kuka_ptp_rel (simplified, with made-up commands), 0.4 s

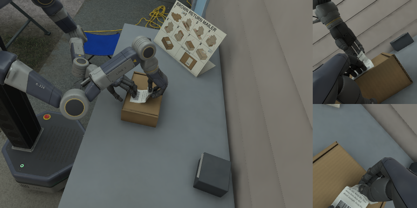R joints -1 66 -40 62 29 -96 30, 598 -12 936, -25 -4 -97, 96 13 -25, 0, tips 15 43 124, 21 53 125, 4 54 125, -12 50 121, -28 51 109. L joints 43 24 -104 104 -53 -56 79, 496 -24 877, 69 -18 -70, -69 10 -71, 67, tips 15 -7 124, 21 -88 125, 4 -88 125, -12 -87 122, -27 -90 109. Torso joints 538. Base. Camera 584 -675 1663, 5 63 -77, 98 11 15

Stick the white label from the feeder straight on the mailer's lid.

R: PTP_REL {A1 0.03, A2 -0.14, A3 0.10, A4 0.13, A5 0.04, A6 0.04, A7 0.17}
R: SET_thumb({thumb_x -0.3, thumb_y -1.7, thumb_z 0.8})
R: SET_index({index_x 0.8, index_y 0.5, index_z 1.2})
R: SET_middle({middle_x -0.1, middle_y 0.0, middle_z 0.9})
L: PTP_REL {A1 0.40, A2 -0.15, A3 -0.52, A4 -0.65, A5 -0.67, A6 0.39, A7 0.83}
L: GRIP(63.3)
L: SET_index({index_x 0.2, index_y 1.5, index_z 0.1})
L: SET_middle({middle_x 0.2, middle_y 1.1, middle_z 0.0})
